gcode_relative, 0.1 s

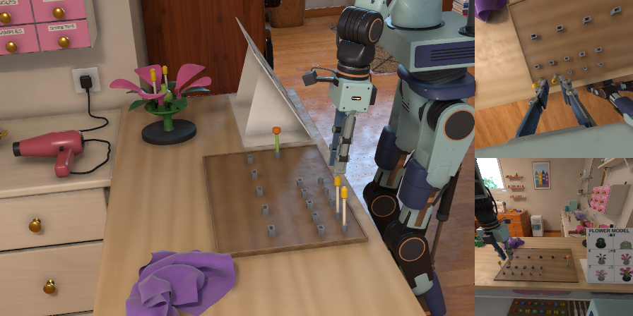R 360 491 927, 16 0 -99, 1 -100 0, 28. Base. Camera 650 1708 1527, -6 -90 -42, -99 10 -7

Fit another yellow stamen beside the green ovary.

G91 G1 X-0.3 Y0.4 Z-0.6
